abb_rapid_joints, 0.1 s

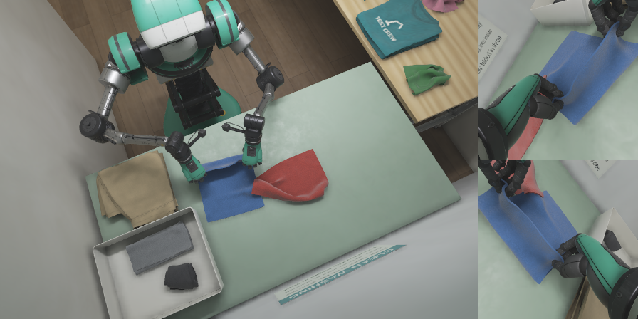R joints 98 44 -75 103 66 -80 45, 587 -116 68, -12 -3 -99, 97 21 -12, 0, tips 19 46 122, 24 59 127, 4 51 124, -12 48 122, -27 51 109. L joints 73 23 -38 92 47 -94 14, 617 87 69, -11 5 -99, -88 46 12, 0, tips 17 -47 121, 25 -56 126, 4 -53 125, -13 -48 121, -28 -50 109. Torso joints 135. Base. Camera 924 -56 1206, -27 9 -96, 39 92 -2
T_ROB_R: MoveAbsJ [98.2,44.4,-74.9,103.3,65.5,-79.6,45.5], vmax, fine, tool0;
T_ROB_R: g_MoveTo 0.0;
T_ROB_R: Set_thumb [18.6,46.0,122.5];
T_ROB_R: Set_index [23.7,58.7,126.7];
T_ROB_R: Set_middle [3.9,51.4,123.9];
T_ROB_R: Set_ring [-12.2,48.5,121.6];
T_ROB_R: Set_little [-27.0,51.4,109.4];
T_ROB_L: MoveAbsJ [73.3,23.1,-38.2,92.1,47.3,-94.1,14.0], vmax, fine, tool0;
T_ROB_L: g_MoveTo 0.0;
T_ROB_L: Set_thumb [16.8,-47.4,121.1];
T_ROB_L: Set_index [24.6,-55.6,126.1];
T_ROB_L: Set_middle [3.8,-52.9,124.8];
T_ROB_L: Set_ring [-12.7,-47.8,121.4];
T_ROB_L: Set_little [-27.8,-49.6,109.0];
Set_torso [135.2];
Set_base [0.0,0.0,0.0];

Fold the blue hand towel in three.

T_ROB_R: MoveAbsJ [98.8,42.9,-76.7,99.3,66.4,-78.2,44.2], vmax, fine, tool0;
T_ROB_R: Set_thumb [19.8,73.0,106.9];
T_ROB_R: Set_index [19.6,36.3,117.1];
T_ROB_R: Set_middle [4.6,44.9,120.3];
T_ROB_R: Set_ring [-12.2,48.9,121.7];
T_ROB_R: Set_little [-27.1,51.8,109.4];
T_ROB_L: MoveAbsJ [74.4,21.6,-39.3,87.7,46.8,-92.9,12.4], vmax, fine, tool0;
T_ROB_L: Set_thumb [19.8,-71.3,107.2];
T_ROB_L: Set_index [19.0,-34.3,116.2];
T_ROB_L: Set_middle [4.7,-44.1,120.1];
Set_base [-0.1,0.0,0.0];
